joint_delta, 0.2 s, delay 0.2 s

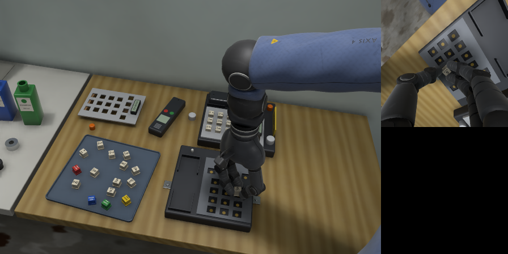R joints 121 34 -127 123 -69 16 117, 616 -208 66, -8 -11 -99, 57 81 -13, 8, tips 0 -16 177, 15 14 178, -15 14 178. Torso joints 577. Base. Camera 64 -184 806, 69 14 -71, 25 -97 6

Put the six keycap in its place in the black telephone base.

R495532505513518474538492t500503499i500497499m500498499 B500500500
